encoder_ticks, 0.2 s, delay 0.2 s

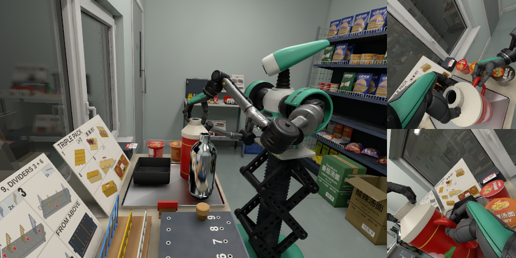R joints -2 17 -7 121 69 -40 38, 466 -46 159, 12 98 -13, 99 -12 0, 2, tips 15 37 125, 21 53 125, 4 55 125, -13 53 122, -27 58 110. L joints 80 38 -54 112 71 -86 26, 473 44 281, 0 0 -100, -77 64 0, 50, tips 15 -17 124, 22 -81 125, 3 -82 125, -13 -74 121, -28 -76 109. Torso joints 281. Base. Camera 702 979 519, -22 -93 -28, -98 21 6
2027,2238,1970,3422,2829,1592,2477,2,15,37,125,21,53,125,4,55,125,-13,53,122,-27,58,110,2963,2479,1435,3322,2855,1065,2349,50,15,-17,124,22,-81,125,3,-82,125,-13,-74,121,-28,-76,109,281,0,0,2048

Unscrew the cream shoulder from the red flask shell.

2027,2238,1970,3422,2827,1591,2480,0,15,39,124,21,52,125,4,55,125,-12,52,121,-28,57,109,2983,2456,1401,3351,2751,993,2568,35,20,-61,108,21,-54,119,4,-67,122,-12,-70,121,-28,-76,109,281,0,0,2048
